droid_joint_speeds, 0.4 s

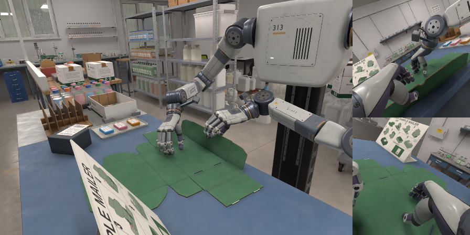R joints -19 46 -1 118 54 -42 7, 427 -268 23, 9 33 -94, 96 21 16, 50, tips 16 15 125, 21 80 125, 4 80 125, -12 81 122, -28 83 109. L joints 34 9 -98 116 -30 -76 84, 316 -177 72, 34 -39 -86, -79 38 -49, 28, tips 16 -27 124, 21 -68 125, 4 -72 125, -12 -72 122, -28 -74 109. Torso joints 778. Base. Camera 933 279 428, -64 -68 -35, -71 70 -5

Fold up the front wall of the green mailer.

[0.00, 0.00, 0.00, -0.01, 0.01, 0.00, -0.01, 0.44, 0.000, -0.003, -0.001, 0.000, 0.000, 0.000, 0.000, 0.000, 0.000, 0.000, 0.000, 0.000, 0.000, 0.000, 0.000, 0.06, -0.09, 0.32, -0.07, 0.61, -0.12, -0.06, 0.65, 0.000, 0.011, 0.000, 0.000, 0.000, 0.000, 0.000, 0.000, 0.000, 0.000, 0.000, 0.000, 0.000, 0.000, 0.000, 0.000, 0.000, 0.000, 0.000]
